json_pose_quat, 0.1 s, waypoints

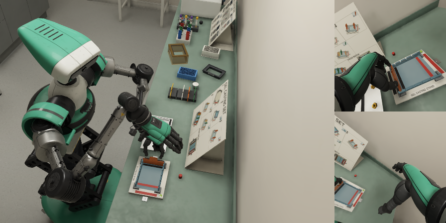R 485 -232 1202, 0 0 -100, 100 0 0, 96, tips 15 -24 116, 21 118 117, 4 119 118, -13 119 114, -28 115 94. L 438 -55 892, 1 -25 -97, -100 1 -1, 34, tips 15 -13 124, 15 -81 126, 6 -43 74, -9 -40 66, -21 -39 59. Base. Camera 573 -909 2031, -7 71 -70, 98 16 6
{"right": {"position": [0.485, -0.232, 1.202], "rotation": [0.001, 0.707, 0.707, 0.001], "gripper": 0.096, "thumb": [0.015, -0.024, 0.116], "index": [0.021, 0.118, 0.117], "middle": [0.004, 0.119, 0.118], "ring": [-0.013, 0.119, 0.114], "little": [-0.028, 0.115, 0.094]}, "left": {"position": [0.438, -0.055, 0.892], "rotation": [0.086, 0.696, -0.707, 0.092], "gripper": 0.034, "thumb": [0.015, -0.013, 0.124], "index": [0.015, -0.081, 0.126], "middle": [0.006, -0.043, 0.074], "ring": [-0.009, -0.040, 0.066], "little": [-0.021, -0.039, 0.059]}, "base": [0.000, 0.000, 0.000]}

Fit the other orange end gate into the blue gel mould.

{"right": {"position": [0.485, -0.233, 1.201], "rotation": [-0.002, 0.705, 0.709, 0.003], "index": [0.021, 0.119, 0.116], "ring": [-0.013, 0.120, 0.114]}, "left": {"position": [0.439, -0.053, 0.910], "rotation": [0.090, 0.696, -0.706, 0.090], "gripper": 0.035}, "base": [0.000, 0.000, -0.001]}
